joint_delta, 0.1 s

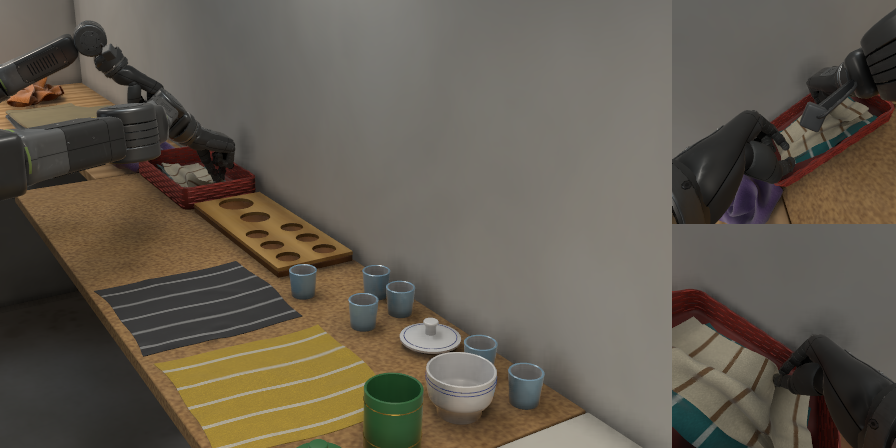R joints 99 -6 -98 42 -130 58 -102, 748 56 33, 20 9 -98, 96 -21 18, 0, tips 15 41 126, 16 54 126, 7 45 62, -10 43 56, -22 41 51. L joints 90 35 -55 72 70 -76 11, 678 201 133, -4 -10 -99, -93 37 0, 4, tips 15 -33 124, 16 -60 125, 6 -44 75, -10 -40 66, -21 -39 60. Torso joints 165. Base. Camera -380 -1375 602, 68 65 -35, 69 -72 0

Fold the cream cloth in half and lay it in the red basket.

R499503489510478496524500t502520493i504481492m500500500r500500500l500500500 Lt500500500i500500500m500500501r499500500l500500501 B500500500
